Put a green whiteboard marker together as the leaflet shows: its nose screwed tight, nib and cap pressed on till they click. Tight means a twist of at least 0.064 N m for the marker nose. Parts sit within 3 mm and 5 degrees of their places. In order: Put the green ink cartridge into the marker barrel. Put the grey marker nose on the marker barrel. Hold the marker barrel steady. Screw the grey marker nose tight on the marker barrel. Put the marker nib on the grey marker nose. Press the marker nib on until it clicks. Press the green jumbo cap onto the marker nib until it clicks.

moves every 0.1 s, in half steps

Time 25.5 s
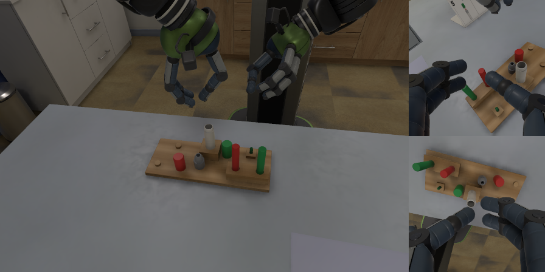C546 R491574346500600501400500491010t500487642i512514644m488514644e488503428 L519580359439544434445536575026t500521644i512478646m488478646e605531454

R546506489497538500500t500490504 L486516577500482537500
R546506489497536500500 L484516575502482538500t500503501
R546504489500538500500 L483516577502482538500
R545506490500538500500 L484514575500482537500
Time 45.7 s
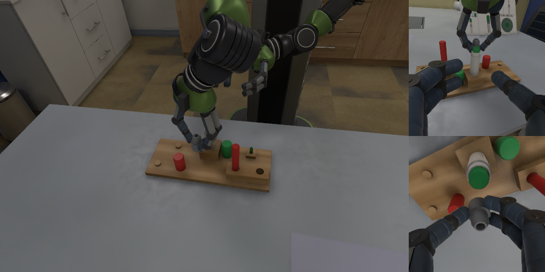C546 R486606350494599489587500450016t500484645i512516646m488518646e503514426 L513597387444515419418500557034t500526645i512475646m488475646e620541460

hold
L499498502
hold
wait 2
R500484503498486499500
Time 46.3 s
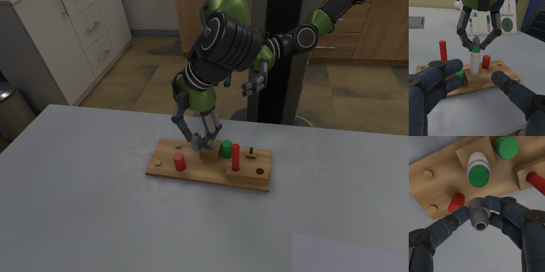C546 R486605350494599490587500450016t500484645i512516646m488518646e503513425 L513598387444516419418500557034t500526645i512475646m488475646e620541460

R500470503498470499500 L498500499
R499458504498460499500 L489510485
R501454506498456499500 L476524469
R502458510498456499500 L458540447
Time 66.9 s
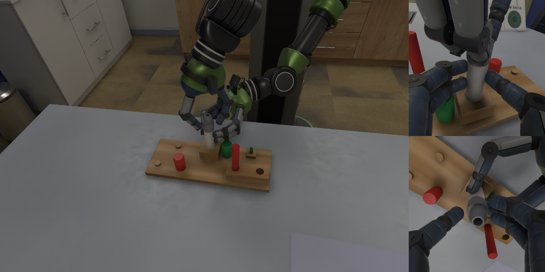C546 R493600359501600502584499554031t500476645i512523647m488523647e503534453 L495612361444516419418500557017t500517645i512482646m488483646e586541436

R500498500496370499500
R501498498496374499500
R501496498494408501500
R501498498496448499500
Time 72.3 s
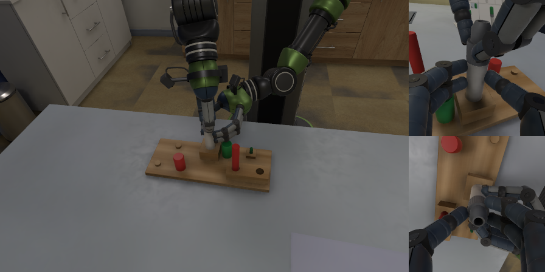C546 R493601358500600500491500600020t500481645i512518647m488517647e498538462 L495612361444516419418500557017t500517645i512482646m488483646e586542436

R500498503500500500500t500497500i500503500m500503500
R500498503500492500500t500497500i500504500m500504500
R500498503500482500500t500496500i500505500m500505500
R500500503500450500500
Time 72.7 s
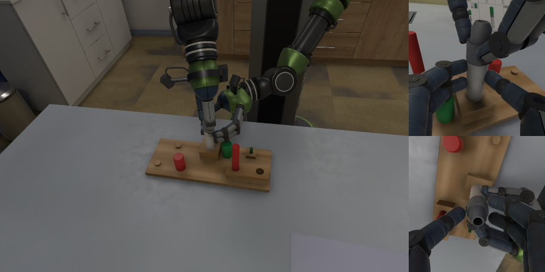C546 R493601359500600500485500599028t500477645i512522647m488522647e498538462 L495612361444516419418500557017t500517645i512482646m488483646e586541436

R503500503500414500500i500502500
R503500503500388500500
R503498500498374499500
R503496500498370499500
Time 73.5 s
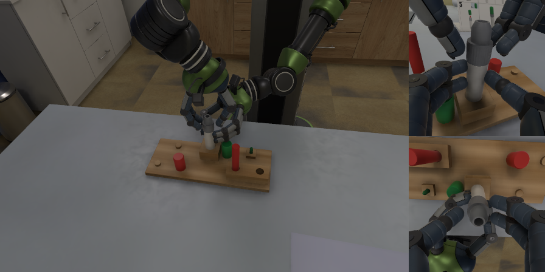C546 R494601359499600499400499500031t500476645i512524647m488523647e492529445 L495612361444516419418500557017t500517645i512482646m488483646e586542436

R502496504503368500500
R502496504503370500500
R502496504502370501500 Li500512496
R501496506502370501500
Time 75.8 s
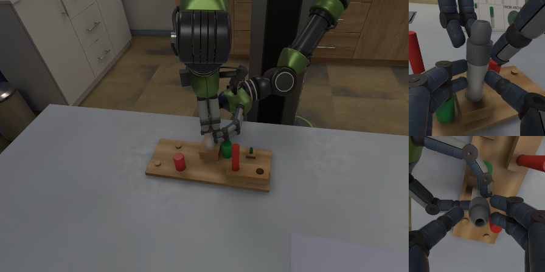C546 R494601360500600500512500401030t500476645i512523647m488523647e498507420 L495612361444516419418500557017t500517645i512482646m488483646e586542436

Rt500504500i500495500
Rt500504500i500494500m500495500
R499498504500502500500t500504500i500494500m500500499
R499498504500506500500t500504501i500494500m500501500
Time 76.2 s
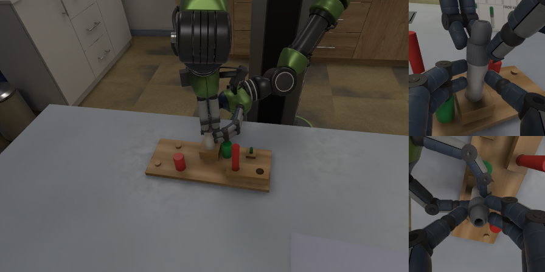C546 R494601359500600500512500401021t500481645i512517647m488519647e498507420 L495612361444516419418500557017t500517645i512482646m488483646e587542436

R501498506500522500500t500502499i500497499m500497499
R502498504500546500500t500506497i500494497m500493498
R502498504500578500500t500506497
R500498503500602500500t500507497i500493497m500492498
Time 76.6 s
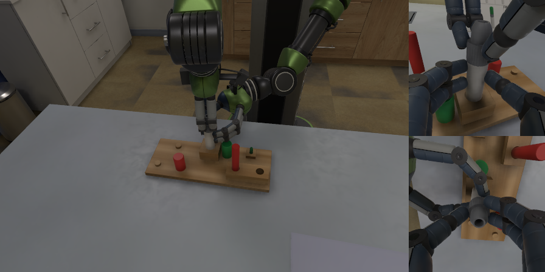C546 R494601359500600500489500401018t500482645i512516647m488519646e496506420 L495612361444516419418500557017t500517645i512482646m488483646e587542436

R502498504500618500500t500509497i500492497m500492498
R502498504498624499500t500510496i500491496m500491497
R502498504498626499500t500512496i500489497m500490497
R502498504500628497500t500513495i500489496m500488496
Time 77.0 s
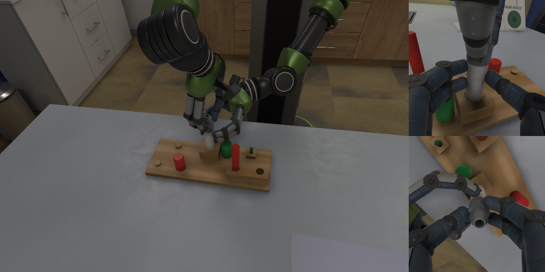C546 R494601359499600499426499432017t500483644i512516646m488518646e492516429 L495612361444516419418500557017t500517645i512482646m488483646e587542436

R502498501500628497500t500514495i500488496
R502498501500624497500
R502498501498604499500
R500498503498580499500
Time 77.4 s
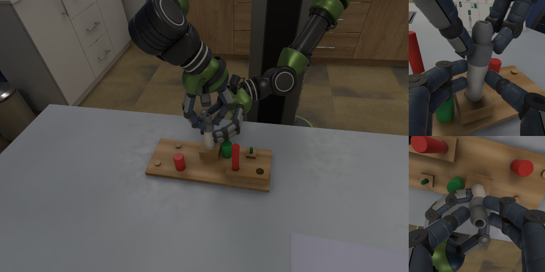C546 R494601359500600500400500498017t500483644i512515646m488518646e492527442 L495612361444516419418500557017t500517645i512482646m488483646e587542436

R500498503498564499500
R502498501498556499500
R502498501498554499500
R502498501499554502500
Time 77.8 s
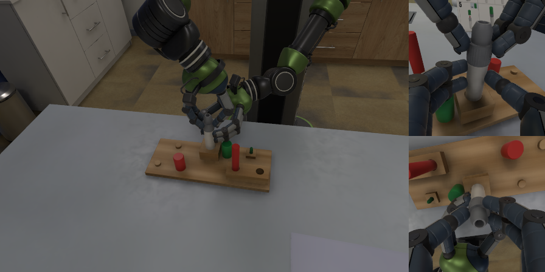C546 R494601359500600500406500533017t500483644i512515646m488518646e493531449 L495612361444516419418500557017t500517645i512482646m488483646e587542436

R500498503499556502500
R500498503499556502500
R500498503500556500500 Lt500486494i500513495m500512496
R502498501500552500500
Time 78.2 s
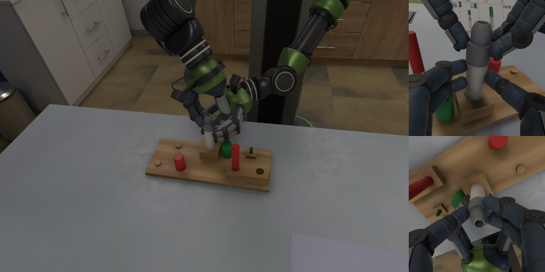C546 R494601359500600500421500562016t500483645i512515646m488518646e494534455 L495612361443516419418500557017t500516645i512482647m488482646e587542436

R502498501499542502500
R502498501499530502500
R500498503499524502500
R500498503499520502500
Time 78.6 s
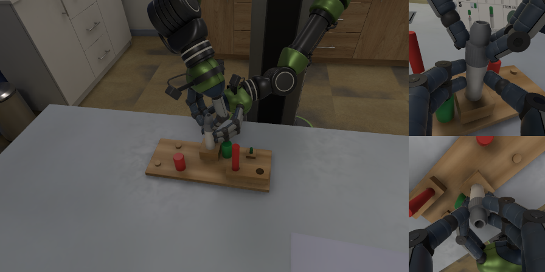C546 R494601359500600500436500577016t500483645i512514646m488518646e495536458 L495612361443516419418500557017t500516644i512481647m488482646e587542436

R499498502499520502500 Lt500488496i500515494m500513495
R499498502500518500500
R502498501500496500500 L502498501500500500500
hold
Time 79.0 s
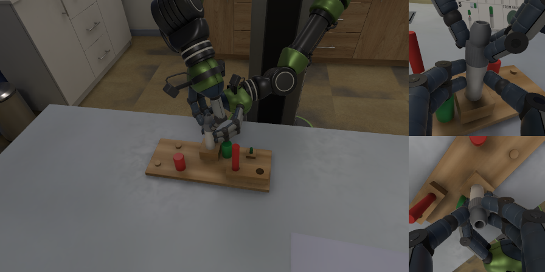C546 R494601359500600500443500582016t500483645i512514646m488518646e496536459 L495612361443516419418500557017t500516644i512481647m488482646e587542436

hold
hold
hold
R500498503500496500500t500508497i500495498m500492498 Lt500493498i500509497m500508497
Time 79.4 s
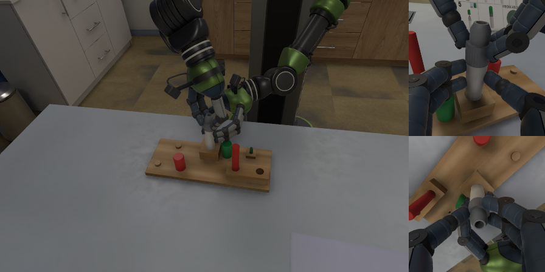C546 R494601359500600500439500579016t500483645i512514646m488518646e496536458 L495612362443516419418500558017t500516644i512481647m488482646e587542436

R500498503500492500500t500501500i500499500m500499500 Lt500499500i500502500m500501500
R502498501500490500500t500499500i500501500m500501500 Lt500501500i500499500m500499500
R502500501500490500500t500498500i500502500m500502500 L502498504t500502500i500498500m500498500
R502500501500492500500t500497500i500503500m500503500 L515494523t500503500i500497500m500497500
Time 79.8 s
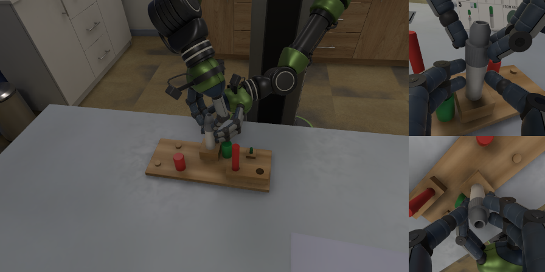C546 R494601359500600500435500576021t500481645i512516646m488520647e495536458 L495612362443516419418500557022t500518645i512479647m488480647e587542436

R500494503t500496500i500507500m500505500 L532486545t500506500i500495499m500495500
R500470503t500496500i500508500 L550468571t500507500
R506442502500502500500i500506500m500502500 L563448587t500505501
R530416499500504500500t500498500 L568432593t500503501i500499500
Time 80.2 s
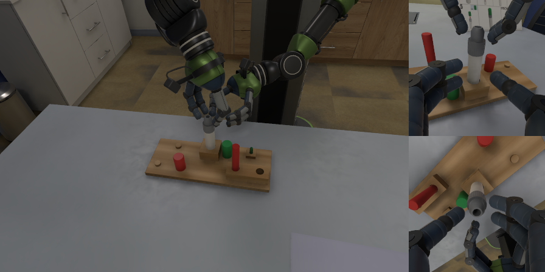C546 R494595359500600500434500575030t500477645i512523646m488524647e495536458 L503607374444516419418500557033t500525645i512475646m488475647e600544448

R558408496500506500500i500501500m500499500 L568426590
R590430492500508500500 L556432576t500501500
R611468489500508500500 L544444560
R610514487500506500500 L526464537
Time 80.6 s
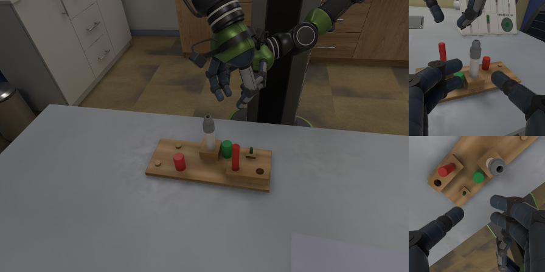C546 R510585358500600500437500578031t500476645i512524646m488523647e499536458 L512596386443516419418500557034t500526645i512475647m488475647e619541460

R590548489500506500500
R559576495
R530590499498506499500
R512598502498506499500
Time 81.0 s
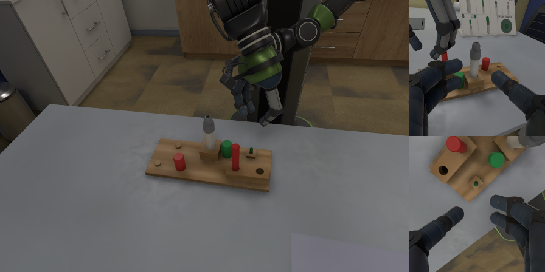C546 R520598356500600500440500580031t500476645i512524646m488523647e503535456 L513594388443516419418500557034t500526645i512475647m488475647e622540461

R503598503
R500590503500504500500
R500576503500504500500
R500550503
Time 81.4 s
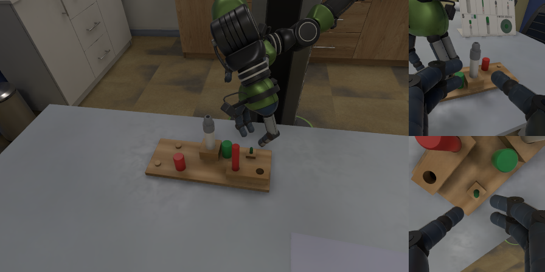C546 R520613356500600501442499582031t500476645i512524646m488523647e504534454 L513594388443516419418500557034t500526645i512475647m488475647e622540461

R500524503
hold
hold
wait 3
R500500500
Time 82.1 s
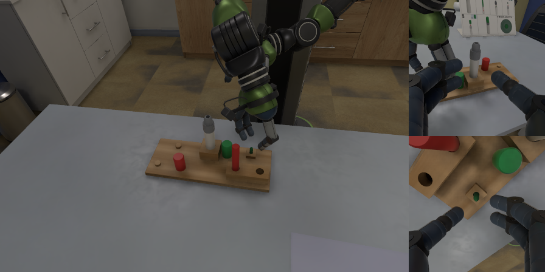C546 R520615356500600500442500582031t500476645i512524646m488523647e504534453 L513594388443516419418500557034t500526645i512475647m488475647e622540461

hold
hold
R500498500
hold
hold
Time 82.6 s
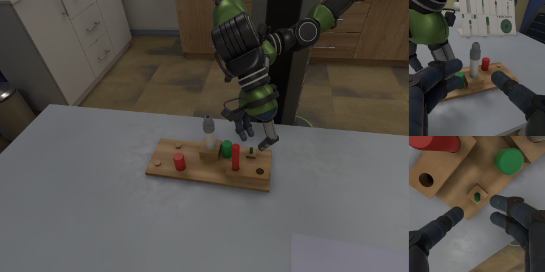C546 R520615356500600500442500582031t500476645i512524646m488523647e504534453 L513594388443516419418500557034t500526645i512475647m488475647e622540461

R500512503t500503500i500496500m500496500
R500524503t500504500i500495500m500495500
R500532500m500495500
R500532500t500504501i500495500m500495500
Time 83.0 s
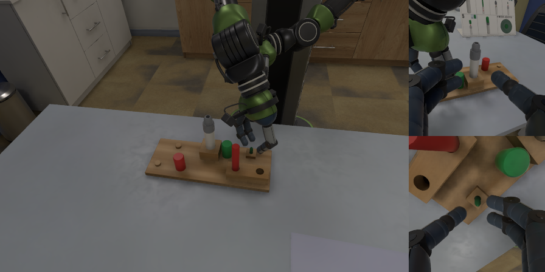C546 R520619356500600500442500582023t500479645i512519646m488519647e504533451 L513594388443516419418500557034t500526645i512475647m488475647e622540461

R499522502t500504501m500497500
R500512503t500503499i500497499m500497499
R500502503t500501500i500499500m500499500
Rt500501500
hold
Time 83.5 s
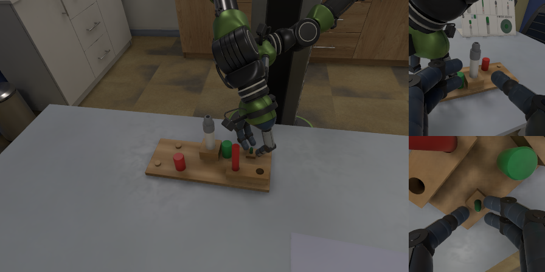C546 R520622356500600500442500582017t500483645i512516646m488516647e504532450 L513594388443516419418500557034t500526645i512475647m488475647e622540461

Rt500504500i500497500m500496500
Rt500505500i500495500m500495500
Rt500505500m500495500
Rt500505500i500495500m500495500
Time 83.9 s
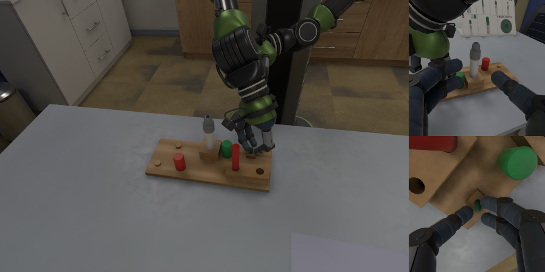C546 R520622356500600500442500582007t500488646i512512646m488511647e504532450 L513594388443516419418500557034t500526645i512475647m488475647e622540461

Rt500505500i500495500m500495500
Rt500505500i500495500m500495500
R499494502t500503500i500499500m500497500
R500478503t500503498i500497498m500498498
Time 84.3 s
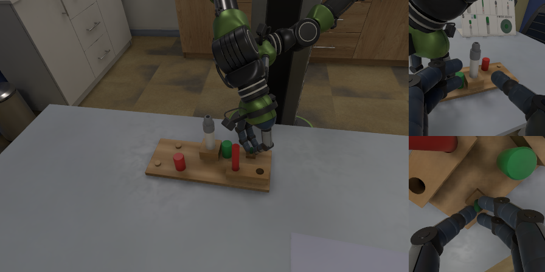C546 R520621356500600500442500582000t500491646i512510647m488506647e504532450 L513594388443516419418500557034t500526645i512475647m488475647e622540461

R500454503t500505497i500494497m500497498
R500424503500500503500
R500402503502500504500t500505498i500493498m500497499
R497386503502500507500
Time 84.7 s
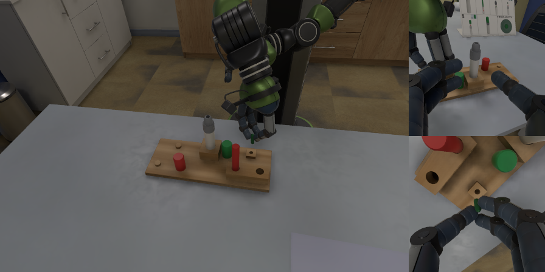C546 R520608356498600500442499582000t500493645i512510647m488504645e504534454 L513594388443516419418500557034t500526645i512475647m488475647e622540461

R489384504503500505500
R462396508505500507500i500493497
R433414512505500507500
R406446515505500507500
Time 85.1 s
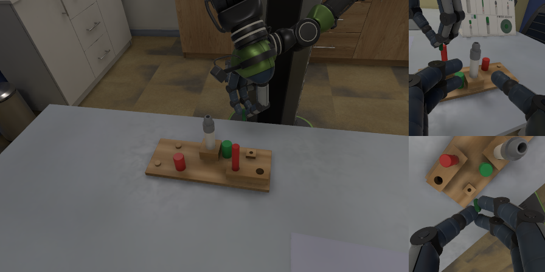C546 R513591357494600502442495582000t500493645i512510647m488503645e503535456 L513594388443516419418500557034t500526645i512475647m488475647e622540461

R394472518503500505500
R402490517503500505500
R422496516503500505500
R454498508
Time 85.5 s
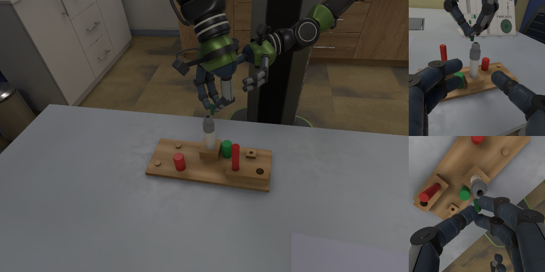C546 R497589359492600504443492581000t500493645i512510647m488503645e498536457 L513594388443516419418500557034t500526645i512475647m488475647e622540461

hold
hold
R500498503
hold
R500500503
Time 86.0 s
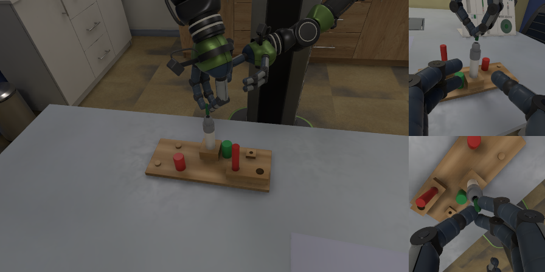C546 R495589359491600504443491581000t500493645i512510647m488503645e498536457 L513594388443516419418500557034t500526645i512475647m488475647e622540461

R500502500
R500506500
R500506500
R500508500
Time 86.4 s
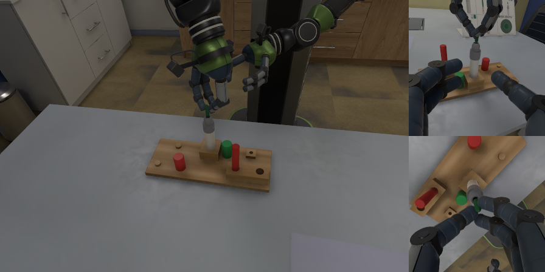C546 R495590359491599504443491581000t500493645i512510647m488503645e498536457 L513594388443516419418500557034t500526645i512475647m488475647e622540461

R500510500
R500510503
R500510503
R500510503
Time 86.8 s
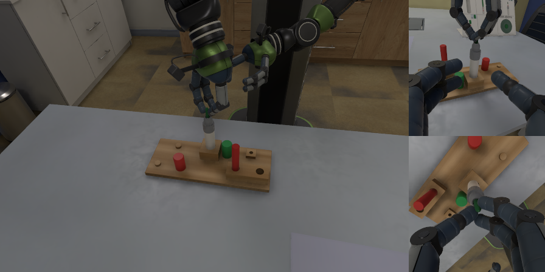C546 R495592359491599504443491581000t500493645i512510647m488503645e498536457 L513594388443516419418500557034t500526645i512475647m488475647e622540461

R500510503
R500508503
R500506503
hold
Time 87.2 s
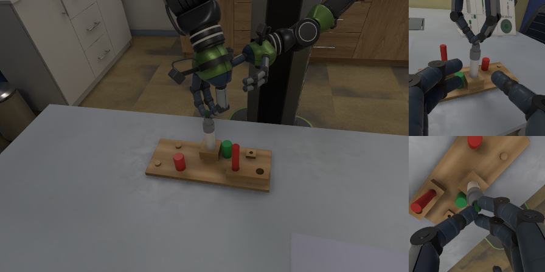C546 R495593359491600504443491581000t500493645i512510647m488503645e498536457 L513594388443516419418500557034t500526645i512475647m488475647e622540461

hold
Rt500503499i500492497
hold
Ri500494497m500499500
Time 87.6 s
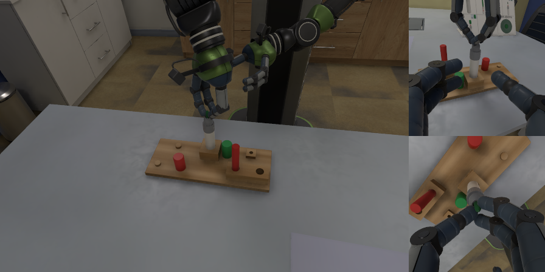C546 R495594359491600504443491581000t500492645i512509647m488503645e498536457 L513594388443516419418500557034t500526645i512475647m488475647e622540461

Rt500501499i500498499m500499500
Rt500499500i500501500m500501500
Rt500498500i500502500m500503500
Rt500497500i500503500m500504500
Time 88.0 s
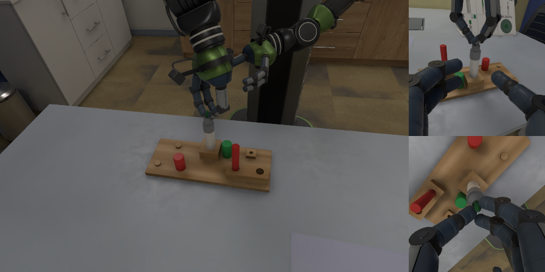C546 R495594359491600504443491581000t500491645i512511647m488504645e498536457 L513594388443516419418500557034t500526645i512475647m488475647e622540461

R499498502498500496500t500496500i500504500m500505500
R497496500495500493500t500488500i500511500m500514501
R496496499495500491500t500484501i500515500m500519502
R496496499495500491500t500486500i500512499m500517501
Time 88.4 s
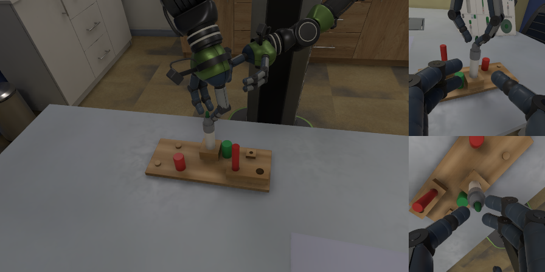C546 R495593359494600503442495581022t500480645i512521647m488516646e497536458 L513594388443516419418500557034t500526645i512475647m488475647e622540461

R494496501495502491500t500492500i500507500
R494500501495502491500i500502500
R497522500m500502500
R499546502
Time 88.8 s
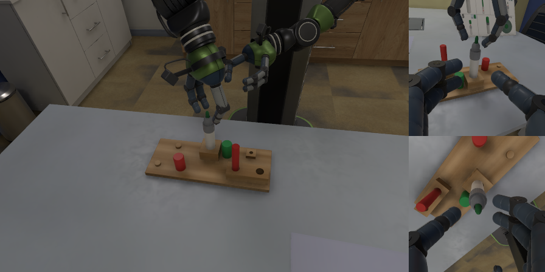C546 R494594358500600500443500582038t500472645i512527647m488526646e496536458 L513594388443516419418500557034t500526645i512475647m488475647e622540461

R499570502
R499580502
R500580500
R500572503
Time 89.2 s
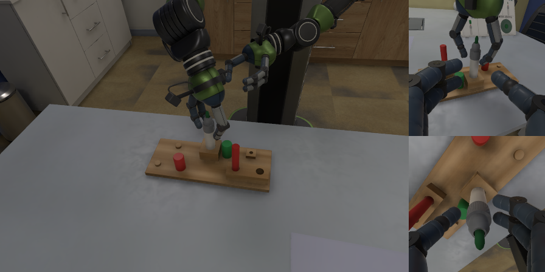C546 R494607358500600500443500582038t500472645i512527647m488527646e496535457 L513594388443516419418500557034t500526645i512475647m488475647e622540461

R500554503
R500536503
R502524501
R502520501
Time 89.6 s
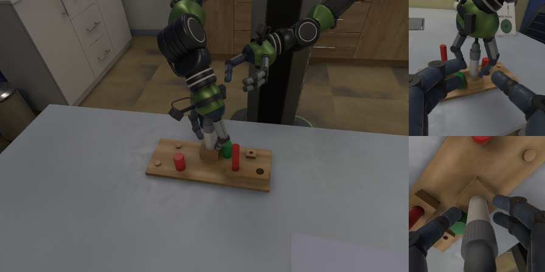C546 R494615358500600500443500582038t500472645i512527647m488527646e495535455 L513594388443516419418500557034t500526645i512475647m488475647e622540461

R500520503
R500520503
hold
L500500500
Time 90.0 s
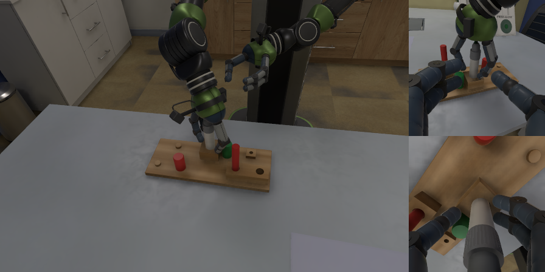C546 R494616357500600499443500582038t500472645i512527647m488527646e495534454 L513594388443516419418500557034t500526645i512475647m488475647e622540461

hold
hold
R501496508t500502500i500498500m500499500
R499474510t500505499i500496499m500497500
R499444507t500501500i500499500m500499500
